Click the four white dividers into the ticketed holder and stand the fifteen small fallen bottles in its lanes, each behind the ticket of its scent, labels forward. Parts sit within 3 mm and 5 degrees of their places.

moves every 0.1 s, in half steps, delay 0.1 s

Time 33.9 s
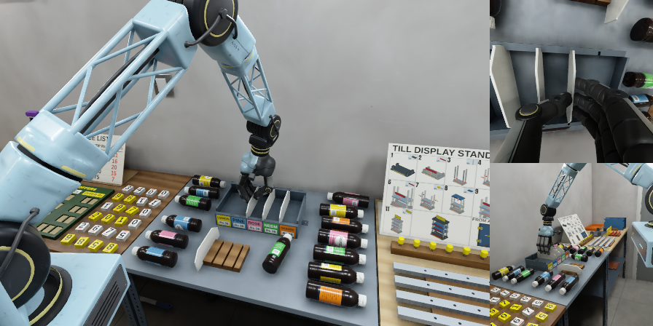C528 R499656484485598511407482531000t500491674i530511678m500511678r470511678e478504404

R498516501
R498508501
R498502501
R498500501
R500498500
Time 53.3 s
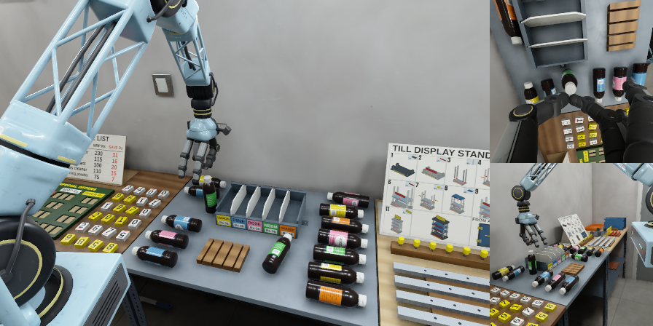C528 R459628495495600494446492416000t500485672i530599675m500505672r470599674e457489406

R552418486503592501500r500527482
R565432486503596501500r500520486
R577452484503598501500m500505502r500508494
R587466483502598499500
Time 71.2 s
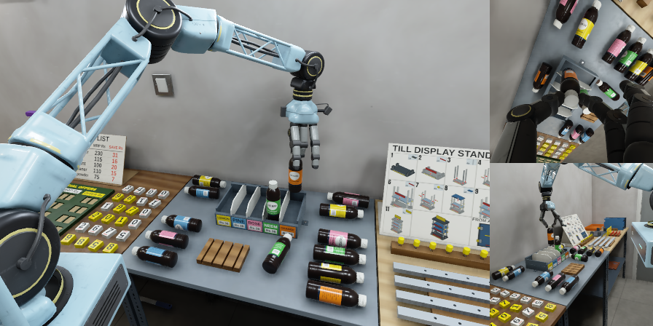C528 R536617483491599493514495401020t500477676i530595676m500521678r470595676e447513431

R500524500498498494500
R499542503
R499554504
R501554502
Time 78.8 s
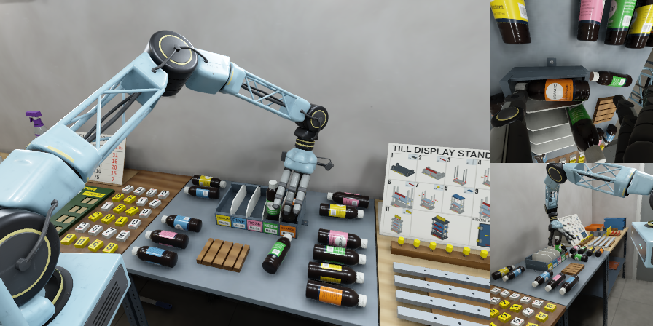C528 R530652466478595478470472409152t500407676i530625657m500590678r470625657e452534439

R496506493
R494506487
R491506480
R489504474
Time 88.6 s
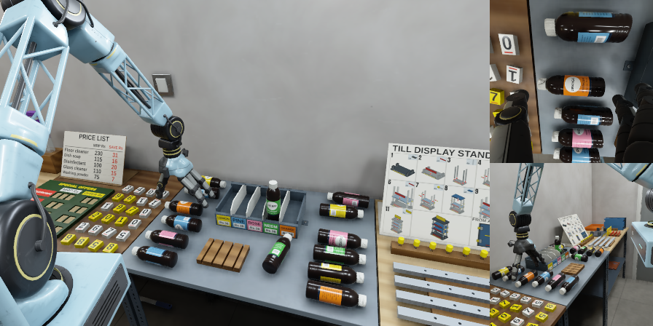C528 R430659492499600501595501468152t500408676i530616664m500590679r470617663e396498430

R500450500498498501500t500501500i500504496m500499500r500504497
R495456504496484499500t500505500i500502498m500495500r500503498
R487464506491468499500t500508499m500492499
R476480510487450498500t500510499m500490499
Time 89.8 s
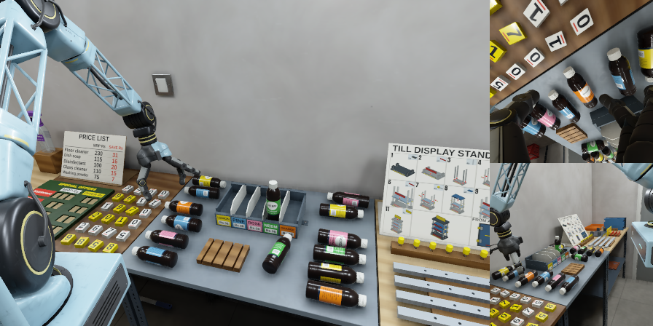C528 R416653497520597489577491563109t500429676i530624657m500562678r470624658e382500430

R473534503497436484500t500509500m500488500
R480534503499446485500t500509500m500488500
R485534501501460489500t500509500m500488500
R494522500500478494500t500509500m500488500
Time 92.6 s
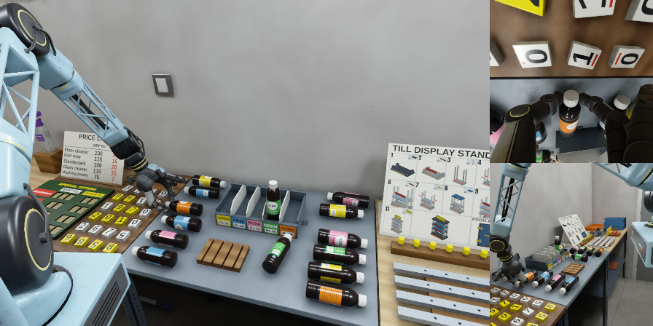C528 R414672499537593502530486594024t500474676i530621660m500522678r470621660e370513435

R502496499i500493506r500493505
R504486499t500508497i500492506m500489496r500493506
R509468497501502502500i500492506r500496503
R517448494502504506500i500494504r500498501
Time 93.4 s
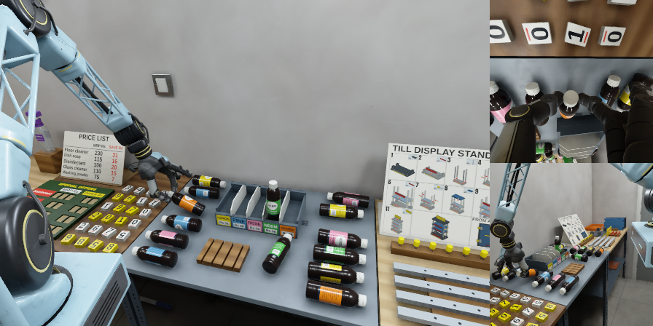C528 R421658497532595503533486593022t500475675i530608670m500520678r470609670e379500429

R578438473498504513500
R579454473499504509500i500497502m500489496r500497502
R574468475498504507500
R564478478499502511500
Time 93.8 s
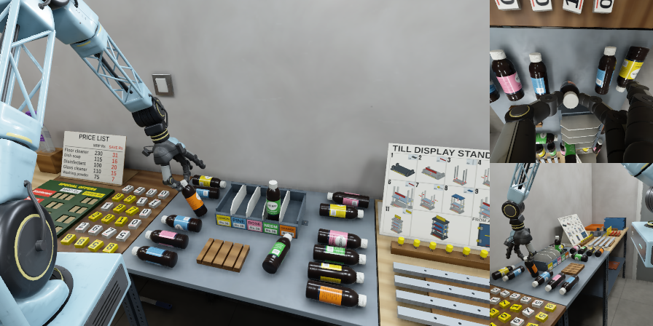C528 R436644492524597502536489593021t500475675i530604672m500520678r470604672e398487421

R553482482501500516500i500500499r500500499
R542482486505500521500e579480473
R526482491508500523500i500500499r500500499e569482472
R513486495508500518500i500495502r500495502e557486476
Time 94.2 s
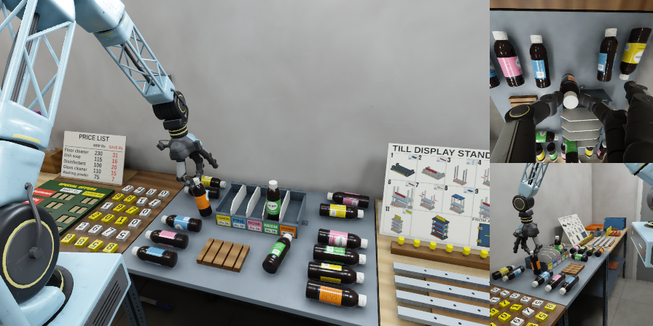C528 R448640488513599503538492592021t500475675i530602673m500520678r470602673e414483416

R508490497506502513500i500493503r500493503e540492482
hold
hold
hold
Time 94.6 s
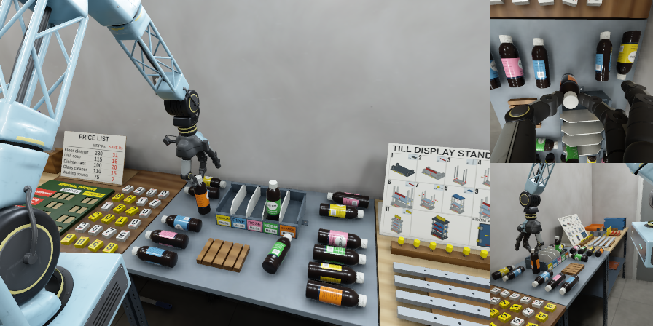C528 R450638487503600507539492592021t500475675i530596675m500520678r470596675e422481412

hold
R504486499500504500500t500511497m500483494
R506472498500510500500t500514496m500479492
R516450497500522500500t500514495
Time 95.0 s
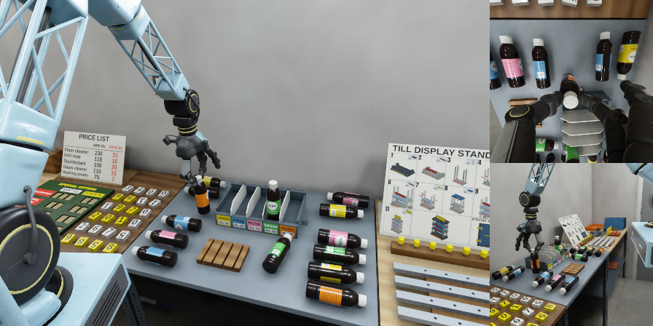C528 R450637487503600507540492591021t500475675i530596676m500520678r470596676e422480412

R530432496500536500500t500514495
R551422495501552502500m500479491r500499501
R571422491499564503500
R589434489498574501500
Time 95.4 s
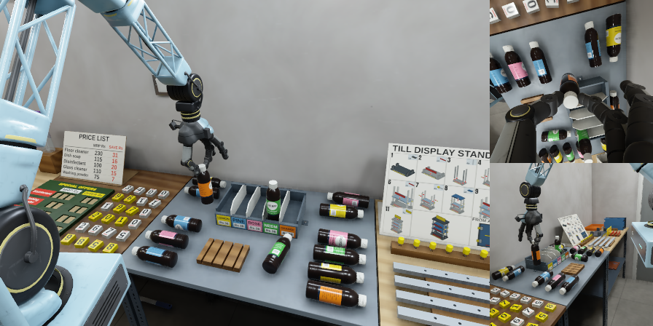C528 R456624487504600507563492578020t500475676i530596676m500520678r470595676e419475406

R600448489500580500500
R608464488500582500500
R616478488500580500500
R619490489502580499500
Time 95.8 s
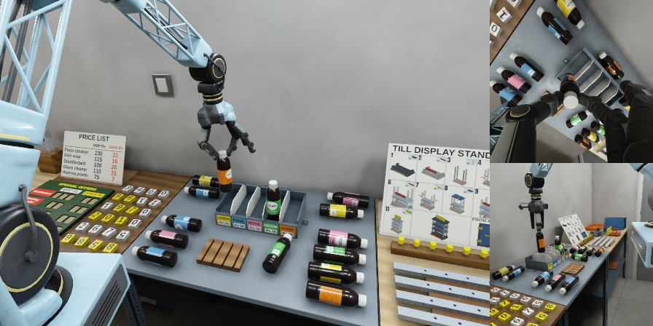C528 R477613484506600504595493530020t500475676i530596676m500519678r470595676e420475406

R617496490502580499500
R617502490501580497500
R619508491501580497500
R617514496501576497500
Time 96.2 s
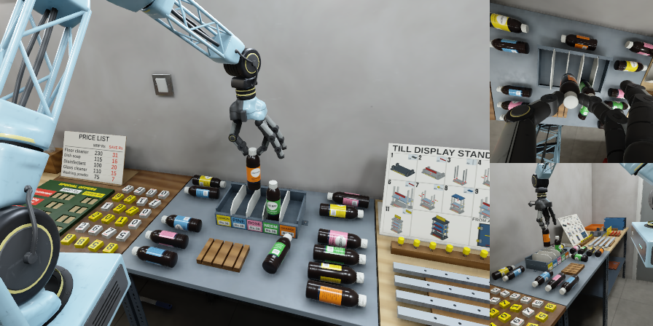C528 R503612482507600501595494470020t500475676i530596676m500519678r470595676e426483414

R612518500501568497500
R597518505501556497500
R580518506501542497500
R555512507502526499500
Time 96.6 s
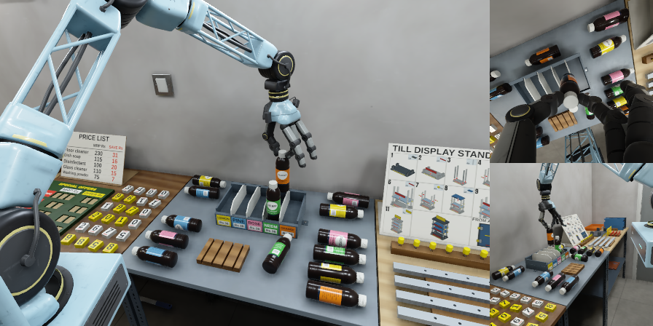C528 R527616481507600497568493427020t500475676i530596676m500519678r470595676e437496423

R533508504502514499500
R513502502
hold
hold
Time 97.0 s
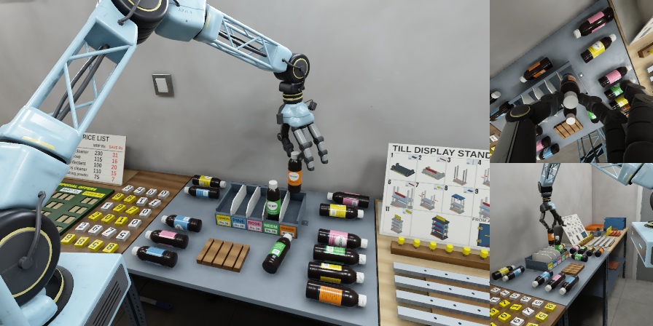C528 R535618483506600497558494419020t500475676i530596676m500519678r470595676e442502426

hold
R502508499
R504518501502502499500
R504528501
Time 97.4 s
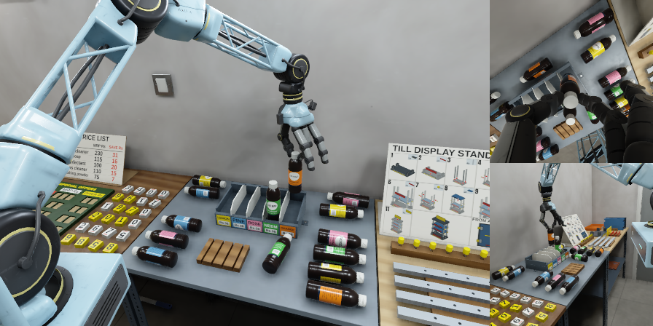C528 R535618483507600497558494419020t500475676i530596676m500519678r470595676e442503426

R501532502
R499534504
R501532504
R500520500
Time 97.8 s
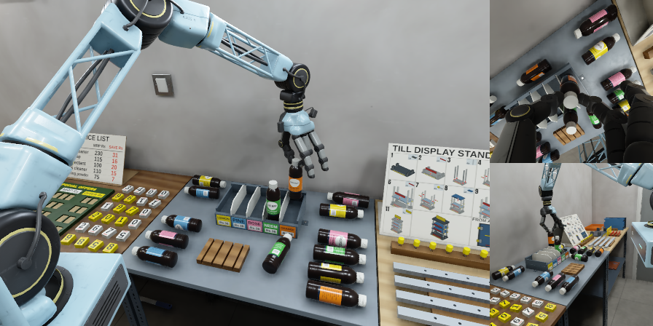C528 R536625483507600498557494418020t500475676i530596676m500519678r470595676e444506428

hold
hold
hold
R501508502
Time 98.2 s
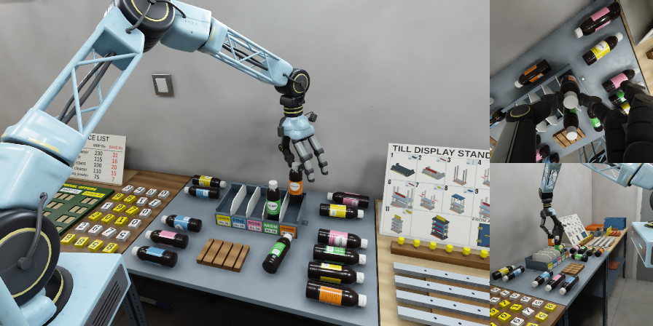C528 R536628483507600498557494418020t500475676i530596676m500519678r470595676e444507429

R501518502
R499522503
R499520503499500498500
R500516500
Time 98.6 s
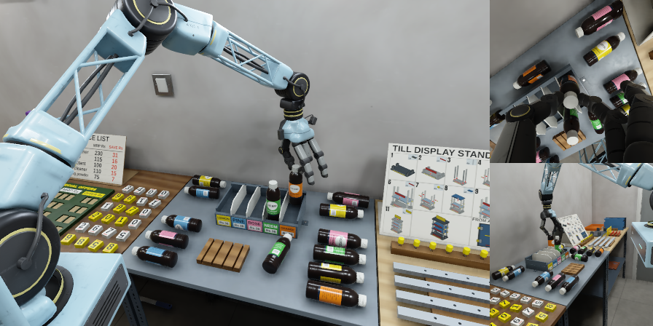C528 R536632484507600498557494418020t500475676i530596676m500519678r470595676e445509430

R500512500
R501508502
R500504500
R498502501
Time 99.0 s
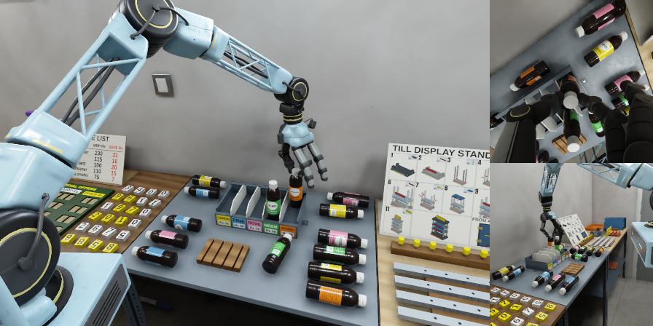C528 R536635484508600498557494418020t500476675i530596676m500519678r470595676e445511431

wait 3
R500506500t500507498m500489496
Rt500500501m500499500
R499506498t500499500m500501500
Rt500499500
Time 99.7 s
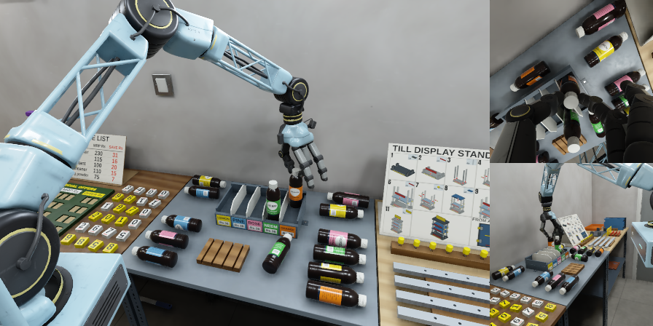C528 R536635484508600498557494418022t500475676i530596676m500521678r470595676e445511431

R500494500t500499500
R498478501t500500499
R487452500500496500500t500497500m500502500
R470434498499488503500t500494500i500511495m500507500r500511494
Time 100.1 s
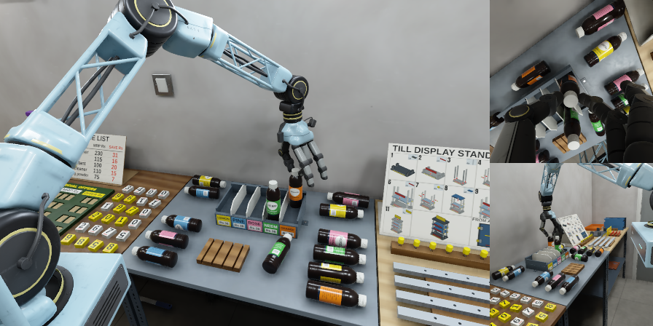C528 R536632484508600498557494418025t500474676i530596676m500522678r470595676e445510430

R435438497495470504500i500517491m500507500r500517491
R403458493491452505500t500497500i500517490m500505500r500520488
R380482496489440506500t500499500i500516489r500516489
R375502494487436506500t500501500i500513490r500513490
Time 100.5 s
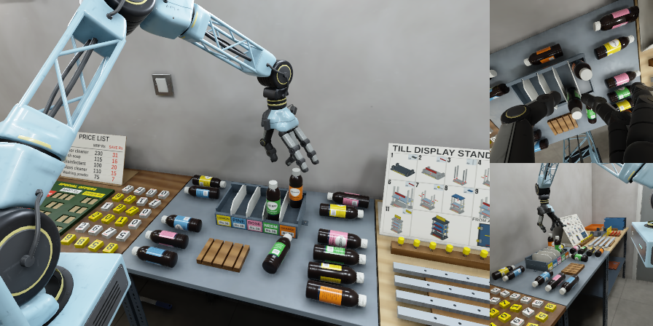C528 R520621483506600496577493437036t500469676i530612667m500528678r470612667e436498425

R375518494487436505500i500510492r500509492
R376526496486436503500r500506495
R373532495487436500500
R375536494487436500500
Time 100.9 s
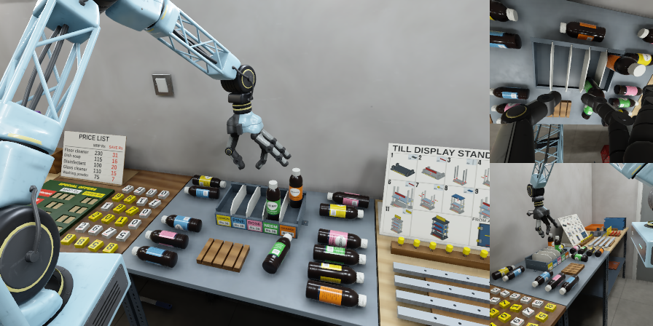C528 R493625482508599490598490481036t500469676i530623658m500529678r470624658e424490422

R378538495487436500500i500501499
R380542495487438498500
R379546493488438496500
R379548493489436493500
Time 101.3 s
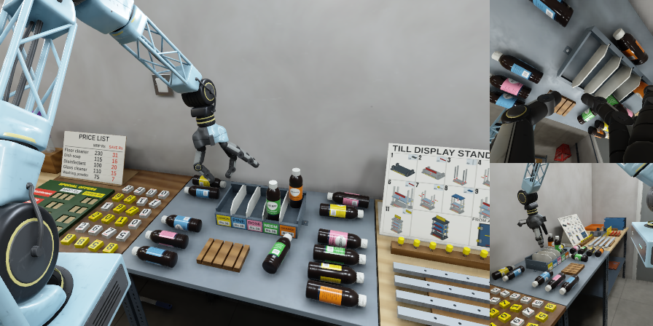C528 R467634480515598486595489529036t500469676i530624657m500529678r470624657e411487421

R381550492491436492500
R382552494491438492500
R384556493492438490500
R385558491494438489500
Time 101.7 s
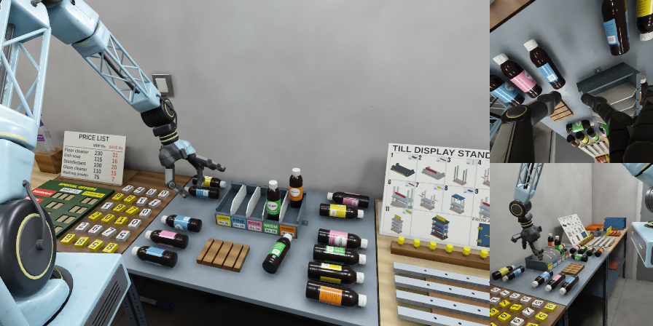C528 R441645479527596490570488571036t500470676i530625657m500529678r470624657e394488421

R387560490497442491500
R396560491497450492500
R417556492498466494500
R444546496499484498500
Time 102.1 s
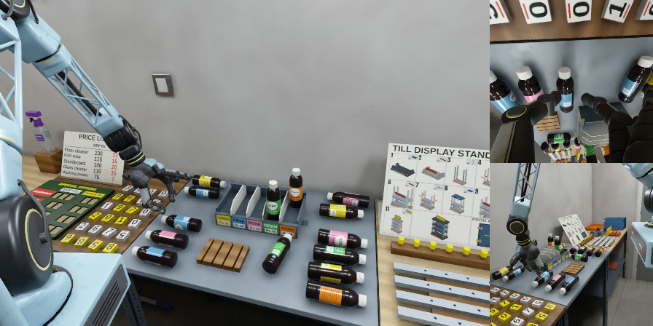C528 R418658477536593500535486593036t500470676i530625657m500529678r470624657e373493422

R472526499500496500500
hold
hold
hold
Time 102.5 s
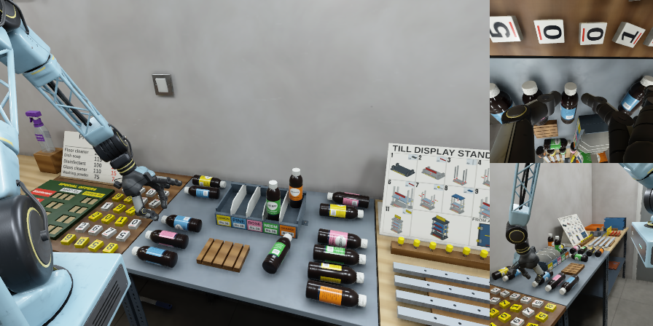C528 R412663477537593501531486594036t500470676i530625657m500529678r470624657e366498423

R508518499
R513536500t500502500m500499500
R515544501t500501500m500498500
R515538499t500504499i500496503m500493499r500496503
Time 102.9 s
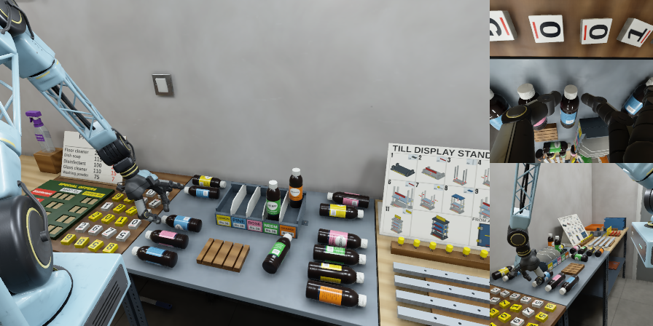C528 R414668477537593501531486594035t500470676i530625657m500528678r470624657e366501425

R511524496t500502500i500501500m500498500r500501500
R506510498t500505500i500501499m500496500
Rm500496501
R500500500t500504500
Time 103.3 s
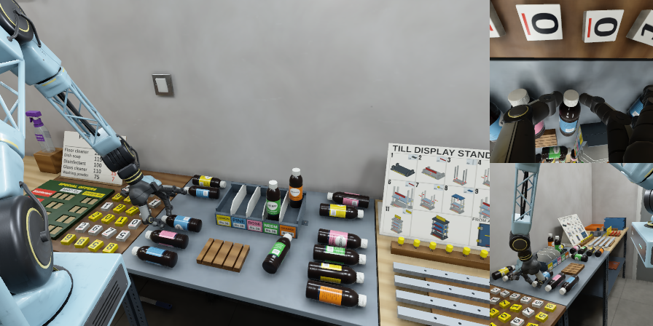C528 R416672477537593501531486594027t500474676i530624657m500524678r470624657e366505429

Rt500501500m500498500
Rt500504499i500497503m500494498r500497503
Rt500506498i500493506m500490496r500493506
Rt500507498m500489496
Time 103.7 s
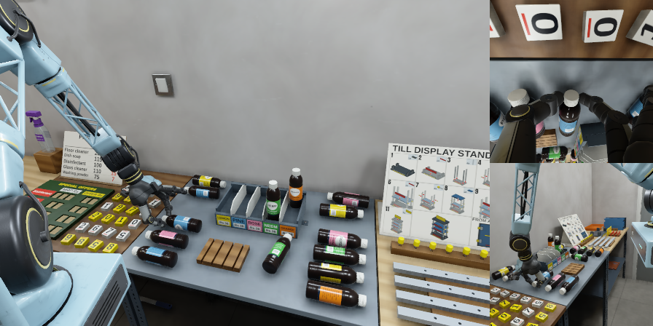C528 R416672477537593501531486594023t500475676i530623658m500522678r470623658e366505429

R502498499t500508498i500492506m500488496r500492506
R502490499i500492506r500492506
R504478499i500492506r500492506
R508458497501502504500i500492505r500492505
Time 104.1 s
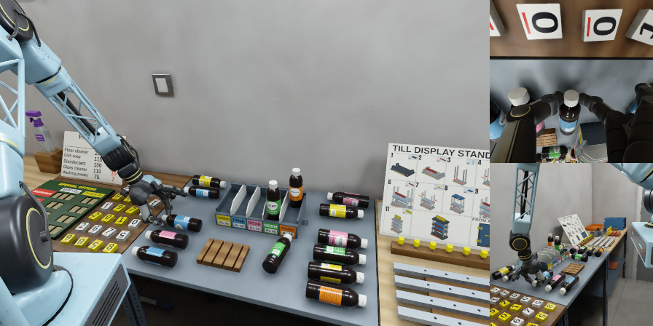C528 R416671477537593501531486594022t500476676i530614666m500521678r470614666e367505428

R513438495502504506500i500492505r500492505
R525420492501506508500i500492505r500492505
R535414486499506511500i500492505r500492505
R551418482500504513500i500492504r500492504
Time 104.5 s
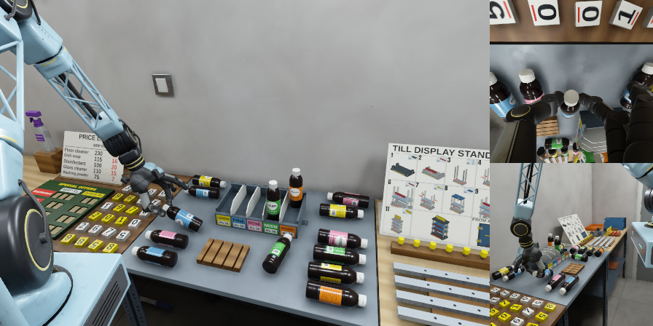C528 R420657475532595501535487593022t500476676i530604672m500521678r470604672e374494422

R564430478500504513500
R571448473499504509500
R572464475496502508500i500496501m500489496r500496501
R564476476499502509500
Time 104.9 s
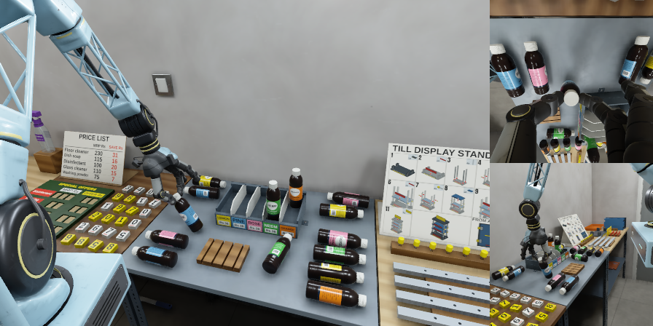C528 R434644471525597501538489592022t500476676i530597675m500521678r470597675e393480413

R557480481503502514500
R541484484505500520500e578480473
R530484490507500521500e573482471
R518488492507500521500e571486472
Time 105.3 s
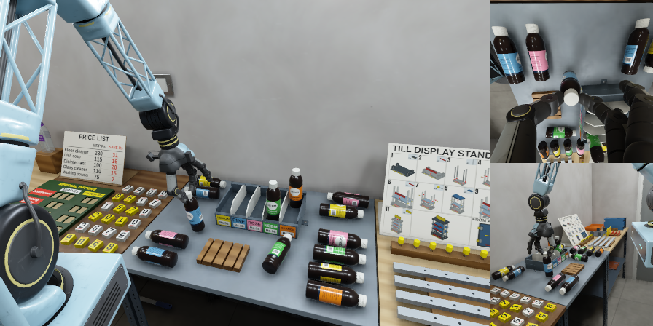C528 R444640467514599503539492592022t500476676i530594676m500521678r470594676e409475407

R511488496508500518500e564488472
R508490497506502511500e546492480
R502494499502502506500e522496490
Re506500498
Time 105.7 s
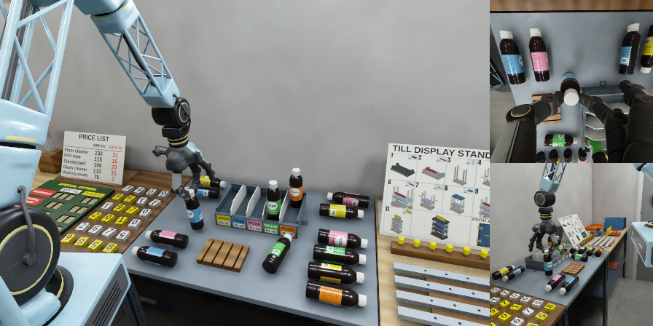C528 R446638466504600507541492591022t500476676i530594676m500521678r470594676e421472402

hold
hold
R504492501500498500500t500512496i500502500m500483494r500502500
R510480503t500514495m500480492
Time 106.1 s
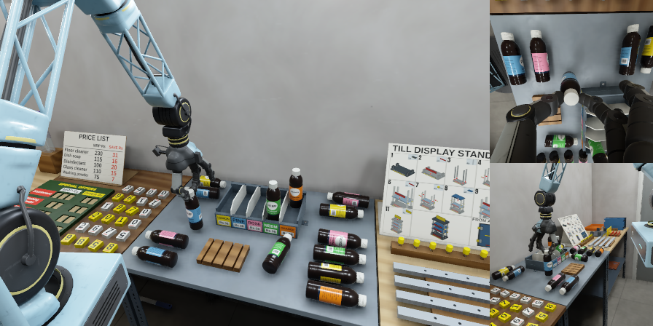C528 R446638466503600507541493591021t500476676i530594676m500521678r470594676e422472402

R526462508500494500500t500515495i500501500m500479492r500501500
R544444512500488500500i500499500r500499500
R566434520499484503500
R584432530499478503500m500478492r500499500
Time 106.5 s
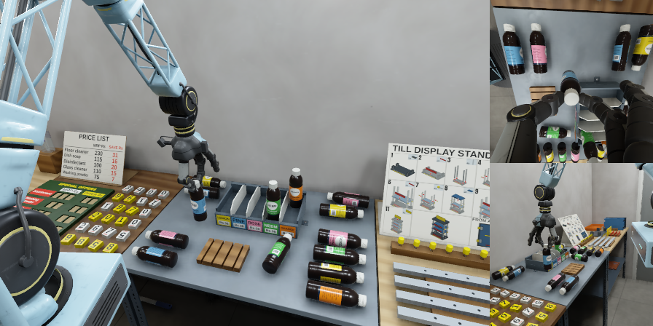C528 R453629468502600507535493593020t500477676i530595676m500521678r470595676e424470397

R598440540499474503500
R608454550499472503500
R607470560499474503500
R604482568501478502500
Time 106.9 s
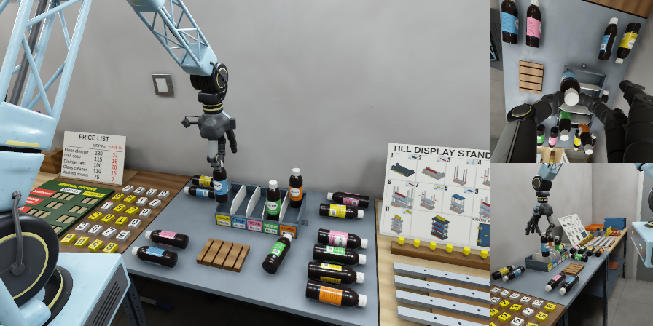C528 R475617478499600506516494599020t500477676i530595676m500521678r470594676e435471395

R590494571500482500500
R572502568500488500500
R549506557500494500500
R530506538
